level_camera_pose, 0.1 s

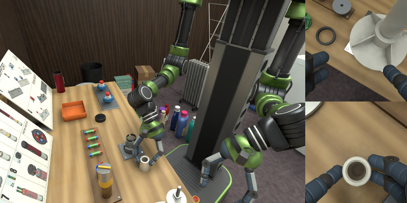R 16 523 433, -14 88 -46, -95 0 30, 31, tips 0 -24 146, 12 23 147, -12 24 147. L 203 404 246, -33 85 -41, -78 0 62, 69, tips 0 44 146, 12 -43 147, -12 -43 147. Base. Camera 573, 4 52 85, 100 -8 0
R504631358486588454405500530031t500500500i500500500m500500500 L551601312467585459422500562069t500500500i500500500m500500500 B500500500

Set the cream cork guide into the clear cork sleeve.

R504631358486588454405500530014t500501500i500498500m500499500 L551601312467585459422500562070
